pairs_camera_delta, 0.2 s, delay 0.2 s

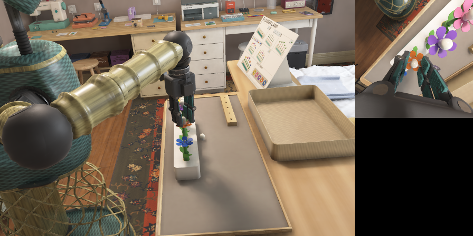R 18 -3 1023, 9 87 49, 86 -31 40, 30. Base. Camera 673, -9 -87 -49

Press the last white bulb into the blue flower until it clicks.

position x=+3 y=-51 z=-16 rotation rx=+1.0 ry=+8.1 rz=+4.3 | base forward=+0 left=+0 turn_left=+0.0
